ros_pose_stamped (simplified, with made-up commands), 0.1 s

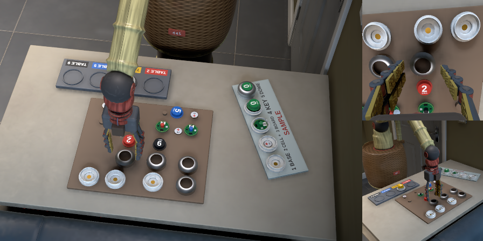R 749 -50 67, 0 0 -100, 4 -100 0, 69. Base. Camera 1612 243 1426, -59 -9 -80, -18 98 2
pose: {position: {x: 0.7490, y: -0.0504, z: 0.0674}, orientation: {x: -1.000, y: -0.020, z: 0.002, w: 0.001}}
gripper: {position: 0.0694}
base: {forward: 0.0000, left: 0.0000, turn_left: 0.000}

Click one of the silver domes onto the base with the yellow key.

pose: {position: {x: 0.7491, y: -0.0502, z: 0.0637}, orientation: {x: -1.000, y: -0.020, z: 0.002, w: 0.001}}
base: {forward: 0.0002, left: 0.0000, turn_left: 0.000}
